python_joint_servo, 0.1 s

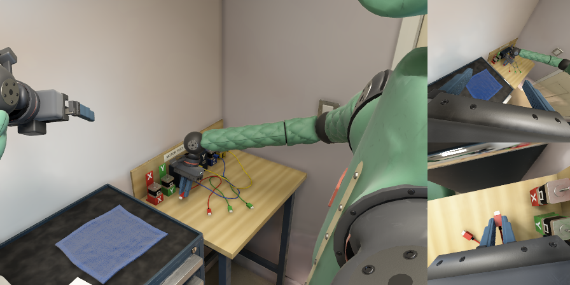R joints 18 61 -31 91 77 -68 -65, 705 -552 74, 14 30 -95, 97 -24 6, 14. L joints 58 29 -38 120 -101 76 7, 697 -34 609, 23 -79 -56, -93 -35 11, 110. Torso joints 901. Base. Camera 174 443 887, 33 -82 -47, -93 -37 -1
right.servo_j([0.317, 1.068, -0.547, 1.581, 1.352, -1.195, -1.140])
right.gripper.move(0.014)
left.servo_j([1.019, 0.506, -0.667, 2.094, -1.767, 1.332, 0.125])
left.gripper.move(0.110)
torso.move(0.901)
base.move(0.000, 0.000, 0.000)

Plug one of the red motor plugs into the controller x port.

right.servo_j([0.287, 1.105, -0.530, 1.651, 1.264, -1.144, -0.936])
right.gripper.move(0.000)
